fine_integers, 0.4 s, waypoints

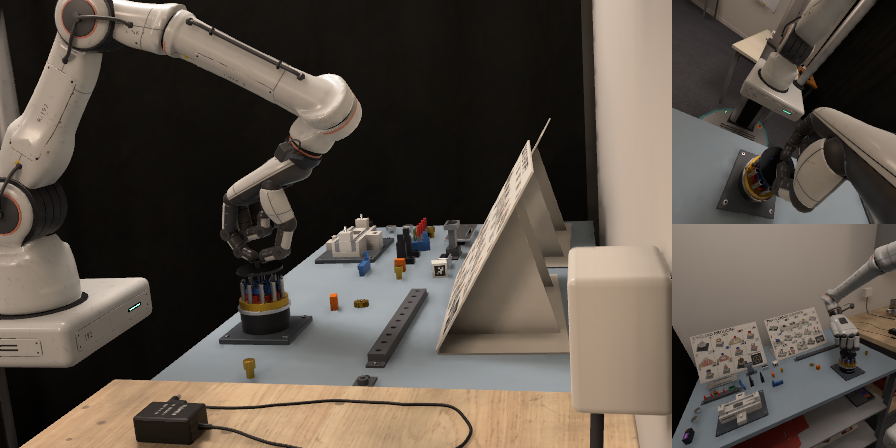R 475 35 122, -6 2 -100, -96 26 7, 0, tips 24 52 155, 26 79 158, 9 63 92, -14 59 82, -31 59 75. Base. Camera 948 -1182 424, -26 95 -19, 96 25 -9
47509,3535,12221,18926,-24583,-834,0,2441,5238,15503,2629,7865,15778,911,6276,9156,-1405,5946,8227,-3050,5861,7456,0,0,0

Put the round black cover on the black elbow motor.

47462,3472,11866,18943,-24573,-826,0,2517,5730,15291,2706,7380,15538,907,6275,9148,-1419,5943,8249,-2997,5865,7442,-7,9,0
